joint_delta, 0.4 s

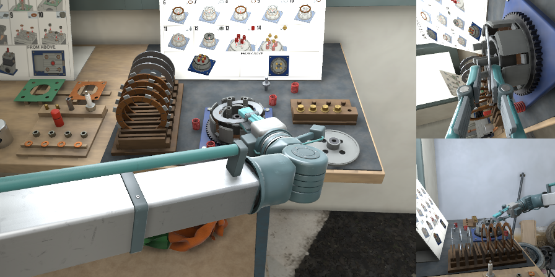R joints 59 75 134 142 78 -79 -13, 614 -527 78, 89 37 -25, -24 -9 -97, 13. Torso joints 640. Base. Camera -12 -528 581, 74 10 -66, 9 -99 -5

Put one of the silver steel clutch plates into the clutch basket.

R525509497496493475504500 B500500500
